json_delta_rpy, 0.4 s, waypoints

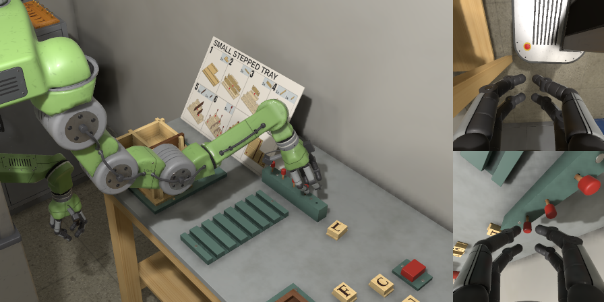R 691 -275 888, 37 -31 -88, 65 76 0, 22, tips 18 -19 147, 18 19 147, -18 19 147, -18 -19 147. L 135 194 631, 0 0 -100, -100 0 0, 9, tips 18 13 147, 18 -12 146, -18 -12 147, -18 13 146. Base. Camera -231 -1192 1980, 45 65 -61, 82 -57 0

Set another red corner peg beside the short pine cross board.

{"right": {"position": {"x": -2.0, "y": 0.4, "z": 0.4}, "thumb": {"thumb_x": 0.0, "thumb_y": -0.1, "thumb_z": 0.2}, "index": {"index_x": 0.0, "index_y": 0.2, "index_z": 0.2}, "ring": {"ring_x": 0.0, "ring_y": 0.6, "ring_z": -0.2}}, "left": {"position": {"x": -0.1, "y": 0.1, "z": 0.0}, "rotation": {"roll": 0.0, "pitch": -0.1, "yaw": 0.0}, "grip": 0.08, "thumb": {"thumb_x": 0.0, "thumb_y": -0.1, "thumb_z": 0.0}, "index": {"index_x": 0.0, "index_y": -0.3, "index_z": 0.1}, "middle": {"middle_x": 0.0, "middle_y": -0.3, "middle_z": 0.1}, "ring": {"ring_x": 0.0, "ring_y": -0.4, "ring_z": 0.6}}, "base": {"forward": 0.1, "left": -0.1, "turn_left": 0.0}}
